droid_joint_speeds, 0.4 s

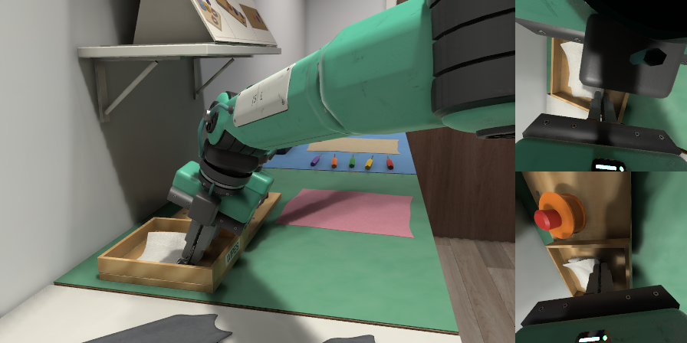R joints 78 4 -80 68 -124 77 154, 739 86 40, 41 11 -90, -91 1 -41, 3. L joints 96 35 -108 89 78 -56 -33, 734 174 41, 41 -11 -91, -91 1 -41, 3. Torso joints 513. Base. Camera 490 748 313, 24 -94 -24, -97 -24 -2

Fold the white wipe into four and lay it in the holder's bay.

[0.00, 0.01, 0.00, 0.00, 0.00, 0.00, -0.01, 0.84, 0.01, -0.01, 0.00, -0.01, 0.00, -0.02, 0.00, 0.83, 0.000, 0.000, 0.000, 0.000]
